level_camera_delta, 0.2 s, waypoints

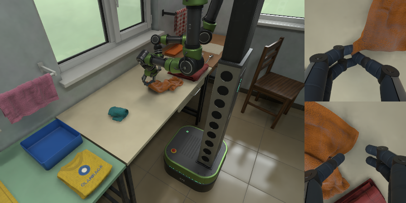R 8 717 1314, -19 97 13, -45 -20 87, 37, tips 0 -28 145, 12 26 147, -12 26 147. L -55 724 1123, -25 95 18, 96 23 15, 0, tips 0 3 141, 12 -8 145, -12 -2 143. Base. Camera 979, -2 62 78, 100 3 0

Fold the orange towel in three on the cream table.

R490499497500498498508t500495500i500505500m500505500 L500500500t500484490i500518491m500511494 B500500500
